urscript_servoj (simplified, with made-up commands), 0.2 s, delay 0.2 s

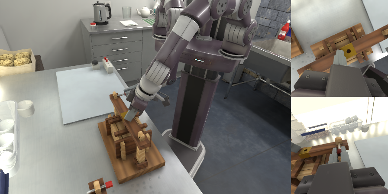R joints -41 47 56 89 67 -85 13, 435 -136 189, 87 -46 -17, -47 -88 -2, 13. L joints -15 46 26 68 41 29 -83, 565 -15 199, 19 -38 -90, -89 -45 0, 0. Torso joints 837. Base. Camera 964 335 673, -67 -46 -58, -59 81 4
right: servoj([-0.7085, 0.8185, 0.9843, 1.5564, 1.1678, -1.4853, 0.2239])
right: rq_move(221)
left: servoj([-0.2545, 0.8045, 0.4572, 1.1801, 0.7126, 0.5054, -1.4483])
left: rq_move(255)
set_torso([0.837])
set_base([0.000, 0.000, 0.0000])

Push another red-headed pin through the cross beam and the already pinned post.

right: servoj([-0.5838, 0.8267, 0.9573, 1.5286, 1.0511, -1.4836, 0.1716])
right: rq_move(255)
left: servoj([-0.2556, 0.8233, 0.4569, 1.1719, 0.7074, 0.5069, -1.4432])
